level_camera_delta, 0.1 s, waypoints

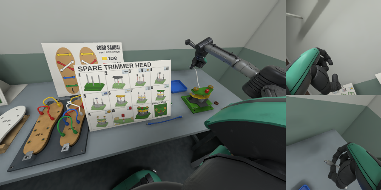R 389 335 649, -9 99 11, 77 0 64, 0, tips 17 38 106, 20 53 108, 6 45 63, -10 43 56, -22 42 51. L -414 -130 164, -38 66 65, 33 76 -57, 15, tips 17 -25 107, 17 -68 108, 7 -43 75, -10 -40 66, -21 -39 60. Base. Head -30 38. Camera 456, 4 70 72, 100 -6 0

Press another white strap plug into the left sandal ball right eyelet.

R487425485499501500500t503518489i502483488m500500500r500499500l500500500 L500500500500500501501t500500500i500500500m500500500r500500499l500500500 B500499500 E501499
